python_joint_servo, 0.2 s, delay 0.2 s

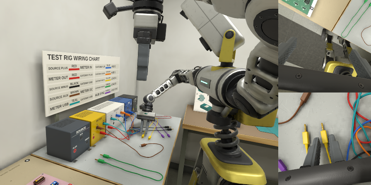R joints 71 80 -106 114 101 -41 -60, 334 -269 29, 8 49 -87, 99 -17 0, 19. L joints 139 54 -101 106 -54 110 -125, 344 242 423, 0 0 -100, 0 -100 0, 110. Torso joints 481. Base. Camera 329 635 453, 5 -98 -20, -100 -7 6
right.servo_j([1.240, 1.403, -1.842, 1.996, 1.755, -0.721, -1.044])
right.gripper.move(0.019)
left.servo_j([2.419, 0.948, -1.759, 1.852, -0.946, 1.912, -2.175])
left.gripper.move(0.110)
torso.move(0.481)
base.move(0.000, 0.000, 0.000)

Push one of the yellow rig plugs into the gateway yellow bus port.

right.servo_j([1.274, 1.359, -1.923, 1.974, 1.739, -0.665, -1.026])
left.servo_j([2.418, 0.949, -1.759, 1.853, -0.946, 1.911, -2.175])
